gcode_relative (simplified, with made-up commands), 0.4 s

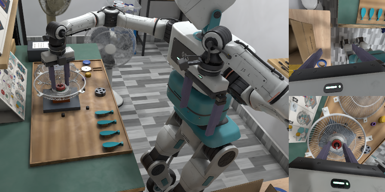R 561 -318 105, 0 -1 -100, -98 -18 0, 52. L 281 279 307, 0 0 -100, 0 -100 0, 128. Base. Camera 788 803 865, -42 -70 -58, -89 45 10

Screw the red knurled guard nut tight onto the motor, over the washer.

T1 G91 G1 X-0.6 Y-0.2 Z0.0 A0.0 B-0.2 C0.5 S1.2
